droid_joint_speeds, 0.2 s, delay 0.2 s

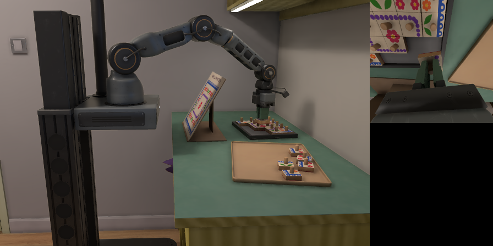R joints -14 63 64 0 53 -4, 628 139 97, -1 -1 -100, 31 -95 1, 11. Torso joints 587. Base. Camera 238 -1207 406, 4 97 -24, 100 -4 0

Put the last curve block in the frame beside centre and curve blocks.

[-0.07, 0.19, -0.29, -0.01, 0.11, 0.32, 1.00, 0.000, 0.000, 0.000, 0.00]
